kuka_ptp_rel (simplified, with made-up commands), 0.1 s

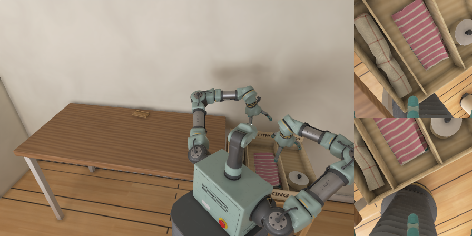R joints 120 14 -93 108 -114 93 -6, 473 38 1066, 41 15 -90, -22 -94 -26, 142, tips 0 -82 147, 71 41 147, -71 41 147. L joints 122 52 -105 99 -108 90 -26, 565 279 1065, 40 -12 -91, 62 -69 37, 142, tips 0 82 147, 71 -41 147, -71 -41 146. Torso joints 285. Base. Camera -508 -388 1880, 47 68 -55, 81 -58 -2

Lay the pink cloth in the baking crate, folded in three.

R: PTP_REL {A1 0.35, A2 1.00, A3 0.43, A4 0.40, A5 0.38, A6 0.03, A7 -0.42}
R: GRIP(141.8)
L: PTP_REL {A1 0.88, A2 0.24, A3 0.12, A4 0.48, A5 0.17, A6 0.91, A7 -0.14}
